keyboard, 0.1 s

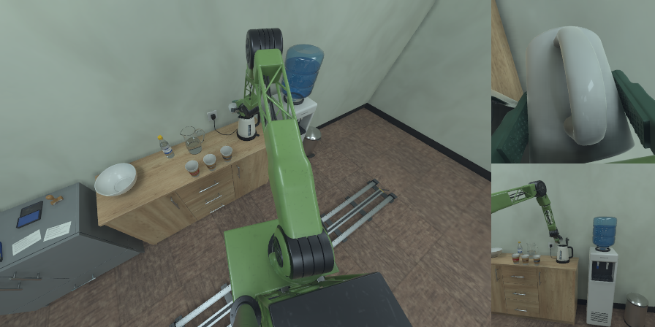R -75 765 1106, -44 48 76, -38 -87 32, 78. Base. Camera 1838, 0 81 59, 100 0 0

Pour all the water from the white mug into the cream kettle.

> d1 r1 j2 x14
